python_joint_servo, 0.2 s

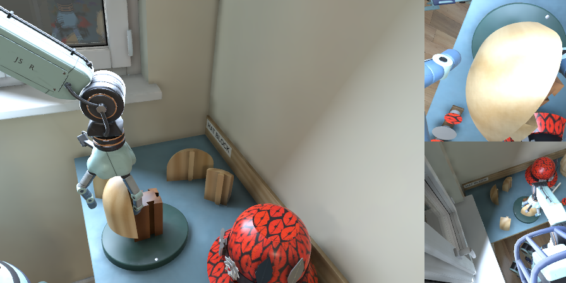R joints 48 -12 129 10 56 -14, 197 -210 162, 0 0 -100, 79 -62 0, 94, tips 0 -50 147, 49 30 146, -48 31 146. Torso joints 159. Base. Camera -171 -589 685, 75 33 -57, 45 -89 9
arm.servo_j([0.830, -0.213, 2.258, 0.168, 0.970, -0.249])
arm.gripper.move(0.094)
arm.move_thumb(0.000, -0.050, 0.147)
arm.move_index(0.049, 0.030, 0.146)
arm.move_middle(-0.048, 0.031, 0.146)
torso.move(0.159)
base.move(0.000, 0.000, 0.000)

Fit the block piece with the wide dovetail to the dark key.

arm.servo_j([0.828, -0.207, 2.265, 0.168, 0.960, -0.251])
arm.gripper.move(0.096)
arm.move_thumb(0.000, -0.047, 0.147)
arm.move_index(0.053, 0.027, 0.146)
arm.move_middle(-0.049, 0.025, 0.146)
